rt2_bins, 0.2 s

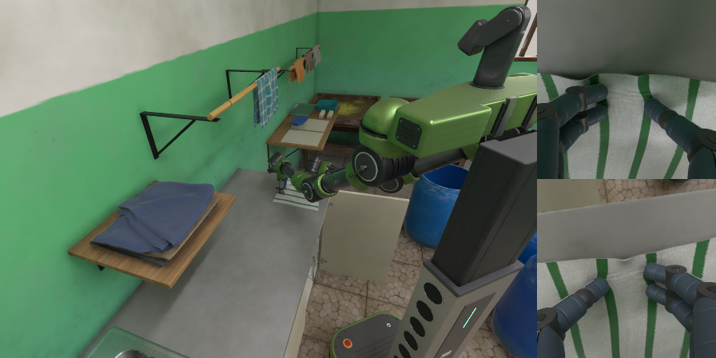R 620 111 927, 1 0 -100, -74 67 0, 35, tips 0 -26 145, 12 25 146, -12 26 146. L 747 249 927, 0 0 -100, 74 -67 0, 35, tips 0 26 145, 12 -26 146, -12 -26 146. Base. Camera -416 706 1838, 79 -26 -56, -34 -94 -5

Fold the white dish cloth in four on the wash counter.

0 128 128 128 128 128 128 150 128 125 128 128 131 128 128 130 128 128 128 128 128 128 128 152 128 132 128 128 126 128 128 126 128 128 128 128
